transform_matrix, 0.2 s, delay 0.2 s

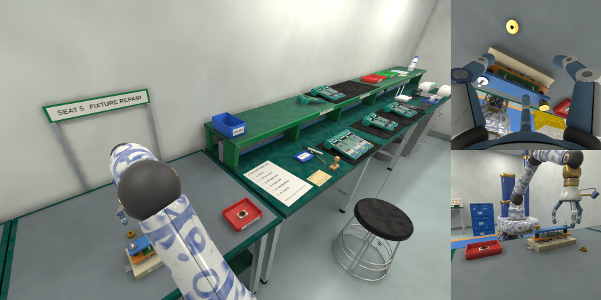R 589 45 131, 0 -1 -100, 1 -100 1, 105, tips 0 -64 147, 50 29 147, -51 30 147. Base. Camera 12 99 723, 68 -49 -54, -58 -81 0
matrix: 1.000 0.005 0.004 0.589 0.005 -1.000 -0.008 0.045 0.004 0.008 -1.000 0.131; gripper: 0.105; thumb: 0.000 -0.064 0.147; index: 0.050 0.029 0.147; middle: -0.051 0.030 0.147
base: 0.000 0.000 0.000

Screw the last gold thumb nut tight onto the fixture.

matrix: 0.865 0.502 0.008 0.617 0.502 -0.865 0.002 0.086 0.008 0.002 -1.000 0.114; gripper: 0.074; thumb: 0.000 -0.050 0.146; index: 0.034 0.019 0.141; middle: -0.036 0.021 0.143
